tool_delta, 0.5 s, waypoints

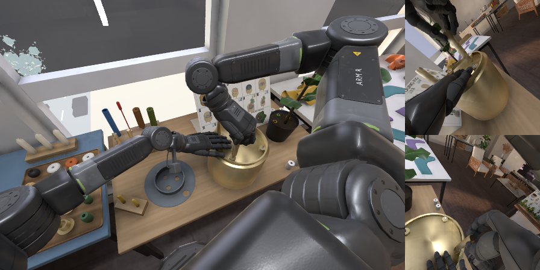R 113 384 325, 9 99 15, 85 0 -53, 9, tips 14 35 123, 23 59 125, 6 60 125, -10 43 56, -22 42 51. L 20 535 345, 23 97 8, -91 24 -35, 29, tips 56 -104 75, 27 -143 97, 4 -153 102, -17 -145 98, -40 -123 85. Base. Head -38 48. Camera 682, 1 76 65, 100 -1 0

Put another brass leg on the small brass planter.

R500500499500500500491t503518493i498490496m500490495r500500500l500500500 L500503511500500500499t500500500i500500500m500500500r500500499l501501501 B500501499
